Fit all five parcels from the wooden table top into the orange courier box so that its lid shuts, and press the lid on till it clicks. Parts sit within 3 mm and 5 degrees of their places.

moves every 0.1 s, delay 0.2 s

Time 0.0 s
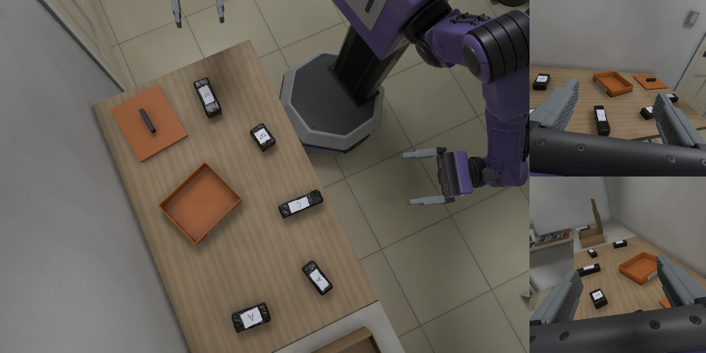C579 R460703383514509401401498486094e479685516 L579704287401509491491496600094e595635328

hold
B505500495
B516500484
B527499472
B528499470
R495503499 B518500481
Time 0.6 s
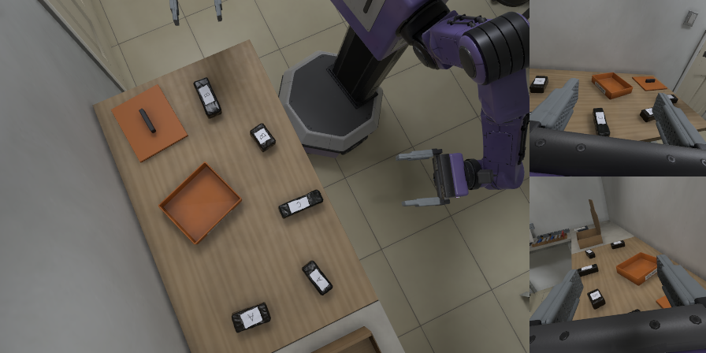C579 R456703385510509401401498490094e478685517 L571704284400508495495496600094e587635325

hold
hold
hold
hold
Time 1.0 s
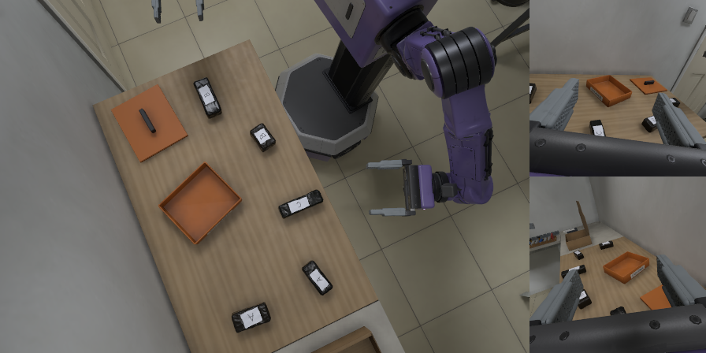C579 R449703387507509401400498493094e478685518 L560704282400509498498496600094e579635322

hold
hold
R501499500
hold
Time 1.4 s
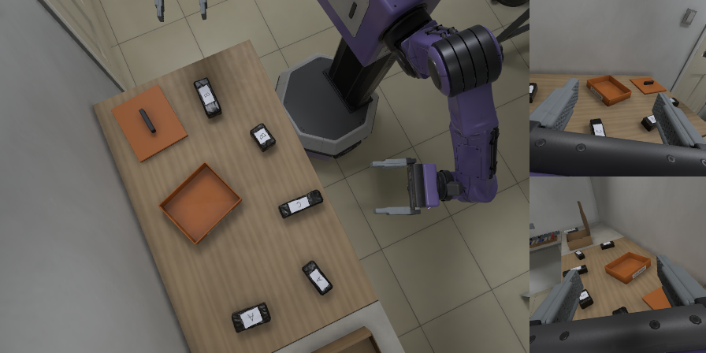C579 R449704387507509401400498493094e478685518 L560704282400509498498496600094e579635322

hold
hold
hold
hold
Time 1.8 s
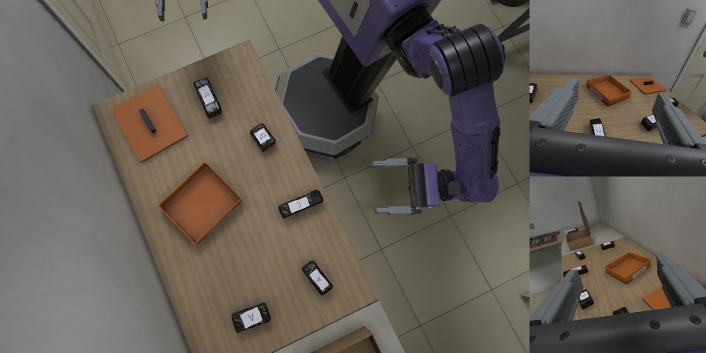C579 R449703387507509401400498493094e478685518 L561704282400509498498496600094e579635322

hold
hold
L497500499
L493501498499501500500
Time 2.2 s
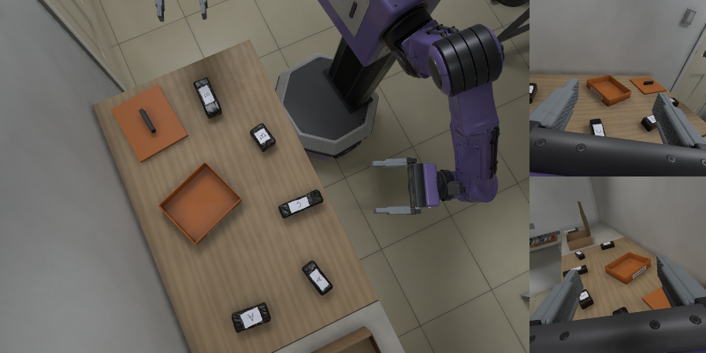C579 R449703387507509401400498493094e478685518 L561704282400509498498496600094e579635322

L486502496497501501500e499501499
L479504494496502501500e499501498
L470505492494503502500e499501498
L461507491493504502500e497502498
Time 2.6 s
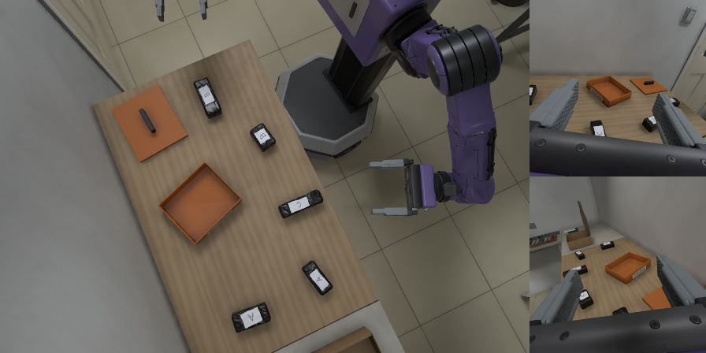C579 R449703387507509401400498493094e478685518 L558705281400508499499498600094e579635322

L452508492491504502500e496503498
L443508494490505501500e495502499
L434508497488506501500e494502499
L425508501486507501500e494502499
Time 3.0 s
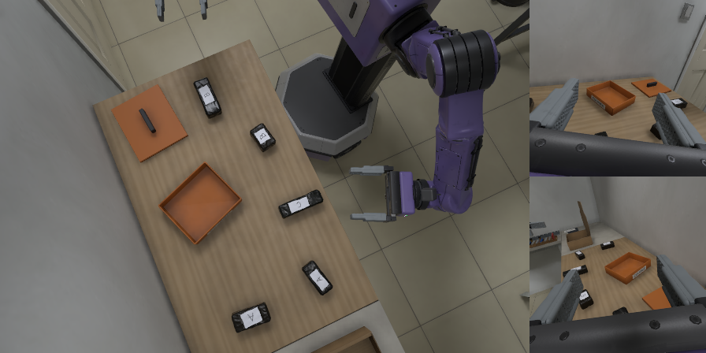C579 R449703387507509401400498493094e478685518 L544707278400506503504507600094e578636321

L417508507484507501500e493503498
L411508514482507501500e493503498
L406507521481507500500e493503497
L403509526482505499500e493505495
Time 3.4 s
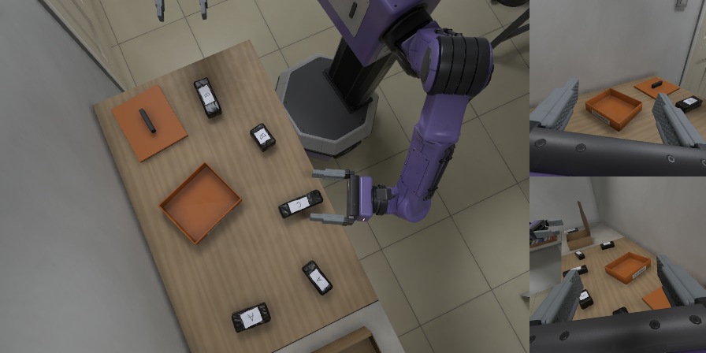C579 R449703387507509401400498493094e478685518 L519710279401505510511523597094e576637320

L405512528484502496500e493508492
L411518527488499494500e493511488
L420524525492496490500e495514485
L430528523496494487500e496517481
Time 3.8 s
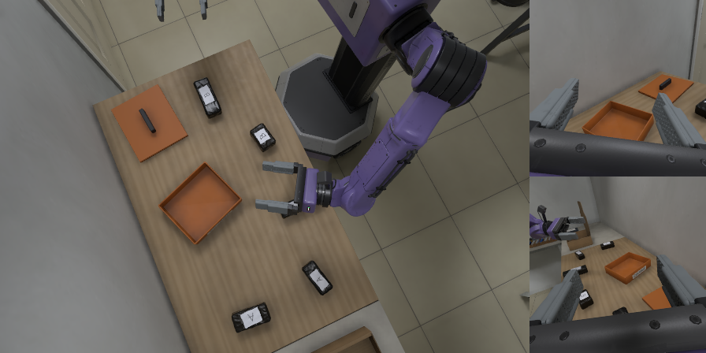C579 R449703387507509401400498493094e478684518 L490713287401510513516539591094e574639318

L441531522499492484500e498519480
L451532523501492482500e500521478
L460531524503493480500e502522478
L468528526505496479500e503523478
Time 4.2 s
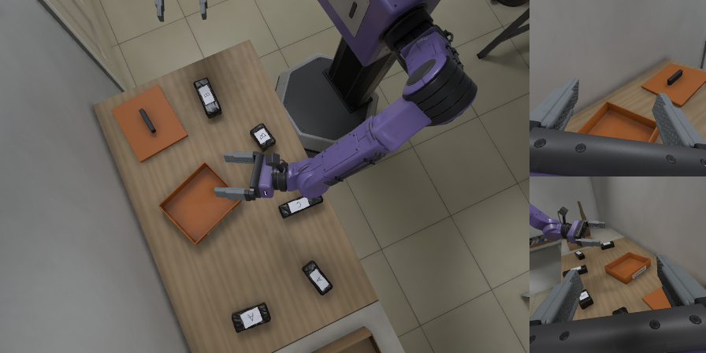C579 R449703387507509401400498493094e478685518 L469722294403524506515540590094e572645312

L475523528506498478500e504523479
L483517529507501479500e505523480
L489511529507503479500e507522481
L495505527507505481500e508521483
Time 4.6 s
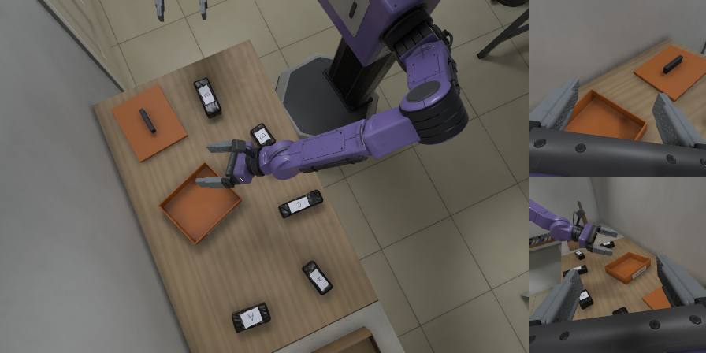C579 R449703387507509401400498493094e478685518 L460730303411545504520531593094e573652305

L500499525507506482500e509521484
L504495523507508484500e509520485
L507491521507509485500
L509489518507510487500
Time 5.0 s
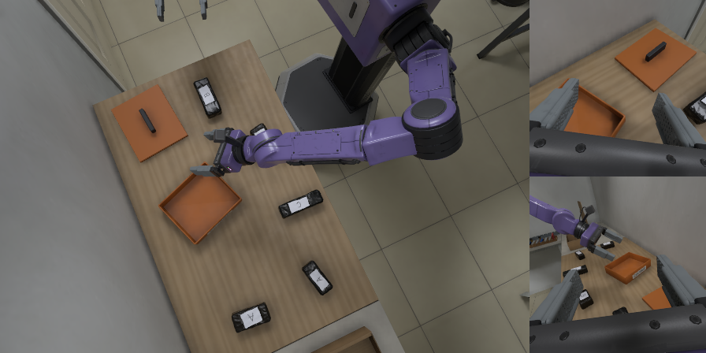C579 R449703387507509401400498493094e478685518 L458731311422561513530519593094e576658300

L510488515507510489500
L511487513507509492500
L511487511506508493500
L509488509505507495500
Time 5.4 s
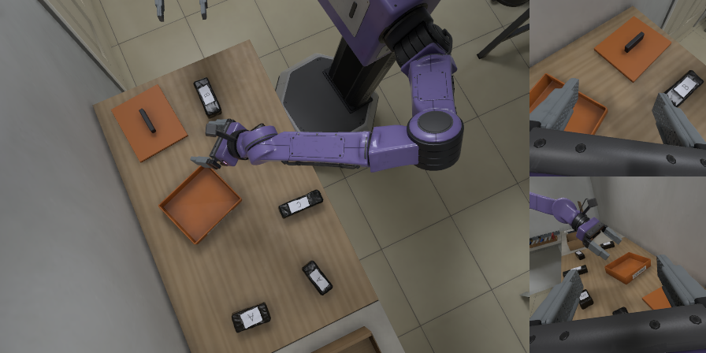C579 R449703387507509401400498493094e478684518 L461728316432569525541508591094e578663297

L507490507504506496500
L505493505503505498500
L503496503502503499500
L502498501
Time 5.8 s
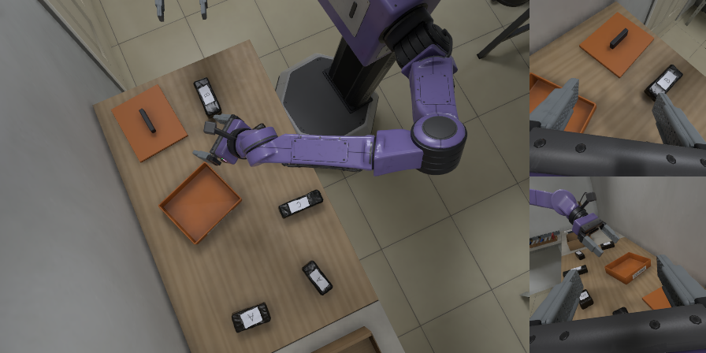C579 R449703387507509401400498493094e478684518 L464724318438571533548501588094e579664296

L501499500
hold
hold
L498507509500504500481
L496514520500508500500
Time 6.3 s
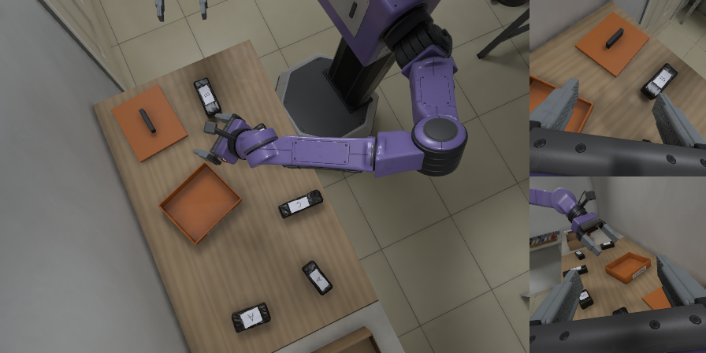C579 R449703387507509401400498493094e478684518 L464724319438571534549500587094e580665295

L494525534500514500500
L492533544500519500500
L491539551500522500500
L490540554501524500500
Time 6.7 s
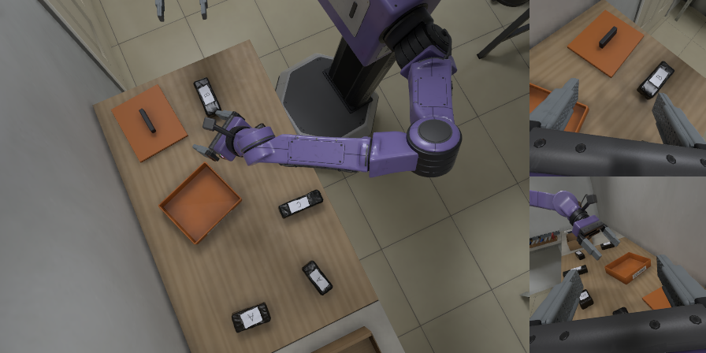C579 R449703387507509401400498493094e478684518 L463728325442571540557500582094e575668295

L490541555501524500500
L491540555501524500500
L491541554500524500500
L492539553500523500500
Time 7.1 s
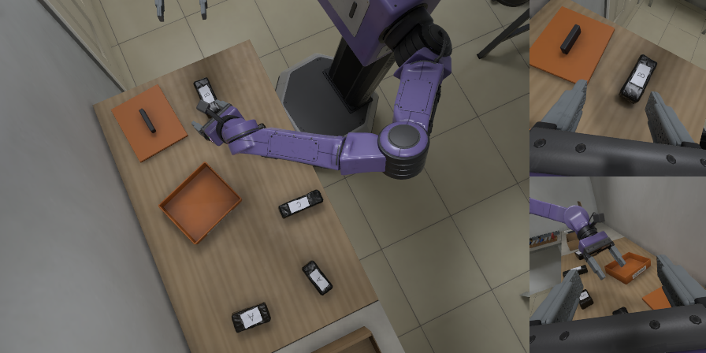C579 R449703387507509401400498493094e478684518 L460741341454571553576500565075e562677297

L493534545500520500500
L495526535501515500500
L497516521501509501500
hold
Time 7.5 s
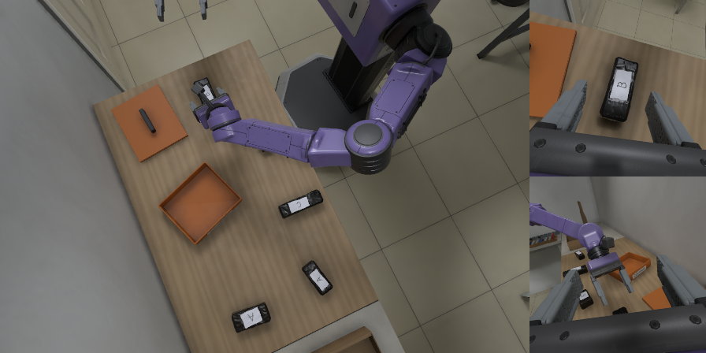C579 R449703387507509401400498493094e478684518 L457753357468571563589500545075e550686302

hold
hold
hold
hold
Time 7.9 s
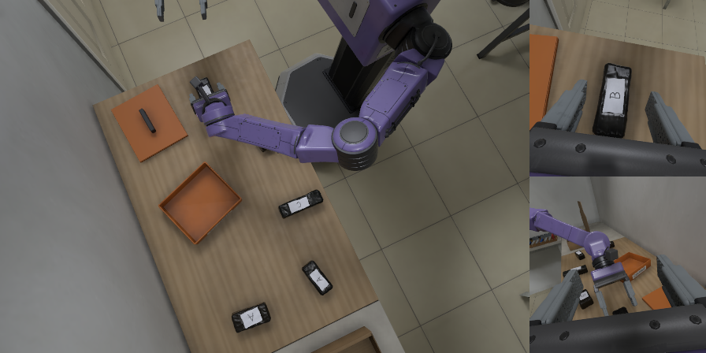C579 R449703387507509401400498493094e478684518 L457756361472570565592500540075e548688303

L500500500e500505499
Le503515496
Le505525494
Le506530494
Le506532495
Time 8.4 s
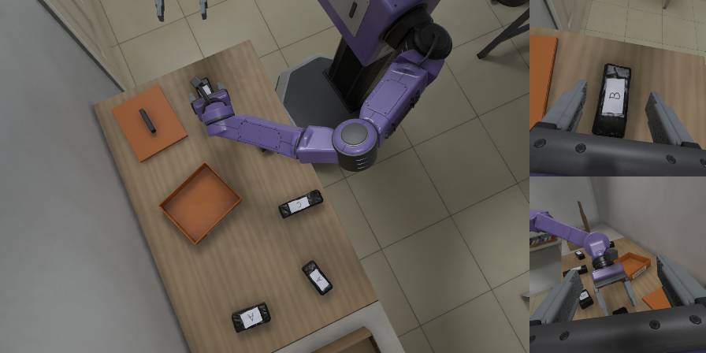C579 R449703387507509401400498493094e478684518 L457756361472570565592500540075e549691302

Le507528496
hold
hold
hold
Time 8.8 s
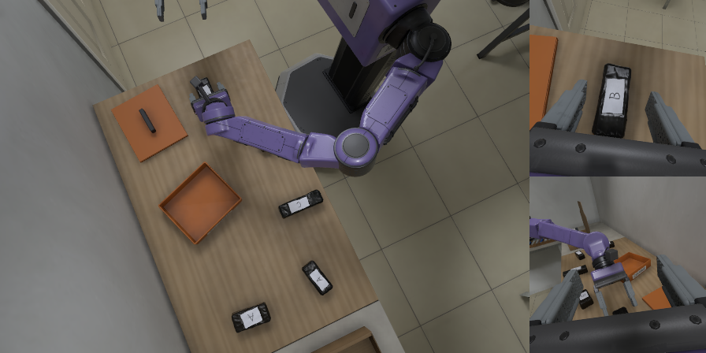C579 R449703387507509401400498493094e478685518 L457756361472570565592500540075e551700300

hold
hold
L498506504499500500482
L496512507
L495520511
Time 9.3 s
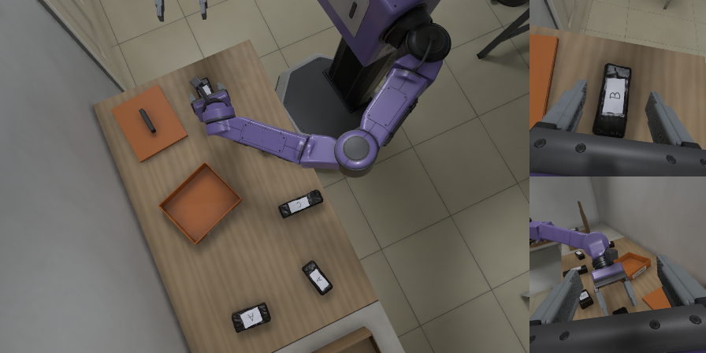C579 R449703387507509401400498493094e478685518 L457756361471570565592500540074e551700300

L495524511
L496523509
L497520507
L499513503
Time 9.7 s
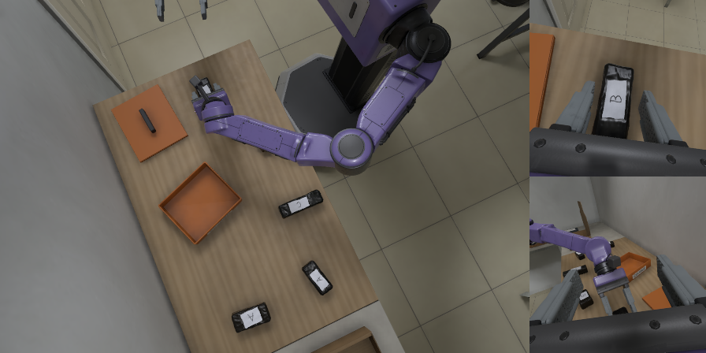C579 R449703387507509401400498493094e478685518 L455762364472571565592500540057e548704303

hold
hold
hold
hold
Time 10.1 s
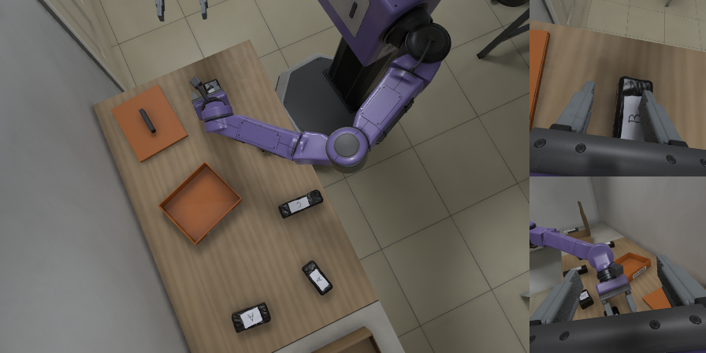C579 R450703387507509401400498493094e478685518 L455765365471571565592500540056e547705303

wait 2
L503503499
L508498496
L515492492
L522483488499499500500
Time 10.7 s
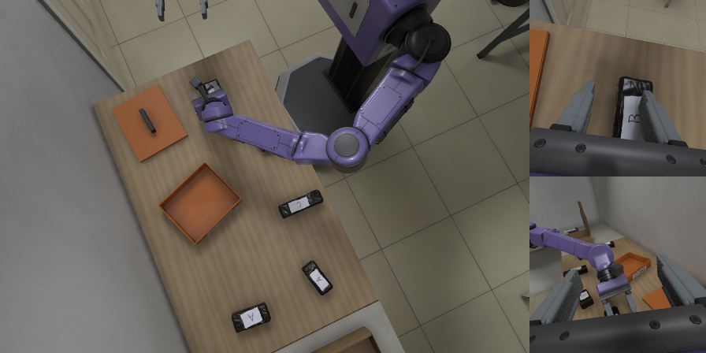C579 R449703387507509401400498493094e478685518 L455765365472570565592500540057e548705303

L524478487
L522479488
L517485491
hold
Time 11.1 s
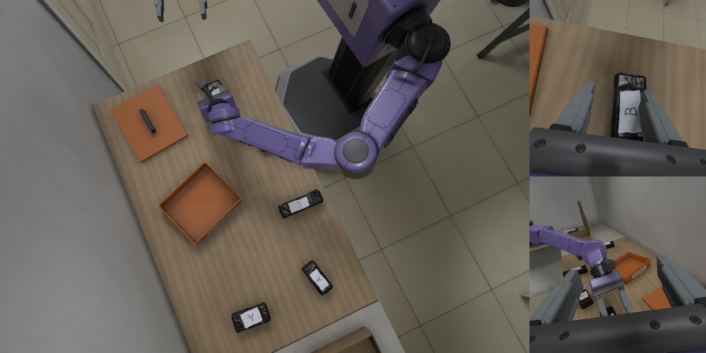C579 R449703387507509401400498493094e478685518 L461760362471571564591500541057e555701298

hold
hold
hold
L502499500500499500504
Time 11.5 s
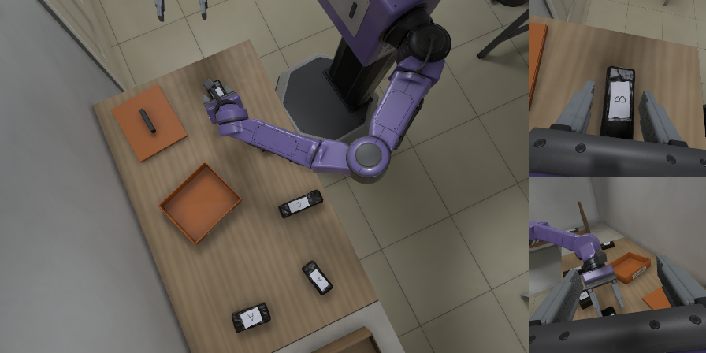C579 R449703387507509401400498493094e478685518 L464757360471571564591500541057e557700296

L503499499500497500500
L505498499500496500500
L506497499500495500500
L507497499500495500500
